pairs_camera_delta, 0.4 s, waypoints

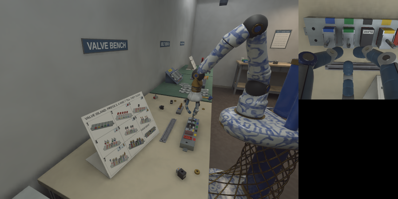R 290 85 926, -1 92 38, -79 23 -57, 20, tips 0 -18 146, 16 9 146, -15 9 146. Base. Camera 565, 1 -92 -38

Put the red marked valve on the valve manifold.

position x=+0 y=+0 z=+0 grip=+1 thumb thumb_x=+0 thumb_y=+0 thumb_z=-1 index index_x=+0 index_y=+0 index_z=+0 middle middle_x=+0 middle_y=+0 middle_z=+0 | base forward=+5 left=-32 turn_left=+1.9
